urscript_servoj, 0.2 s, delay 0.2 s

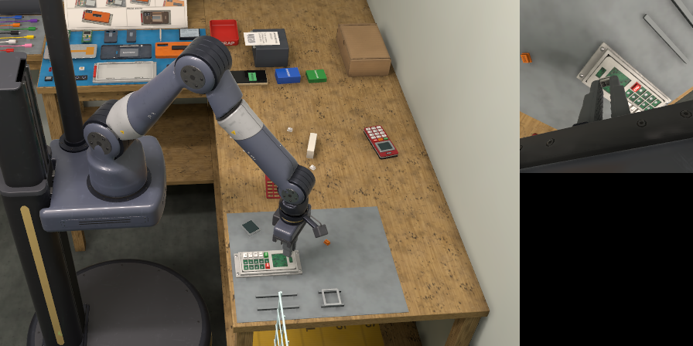R joints 30 47 85 1 47 4, 473 -234 64, 0 1 -100, -56 -83 -1, 12. Torso joints 535. Base. Camera 223 -1339 1410, 11 71 -70, 99 -11 4
servoj([0.5210, 0.8266, 1.4886, 0.0135, 0.8266, 0.0641])
rq_move(226)
set_torso([0.535])
set_base([0.000, 0.000, 0.0000])

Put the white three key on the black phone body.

servoj([0.6106, 0.7814, 1.6640, 0.0066, 0.6987, -0.5476])
rq_move(233)
set_base([0.000, 0.000, -0.0003])
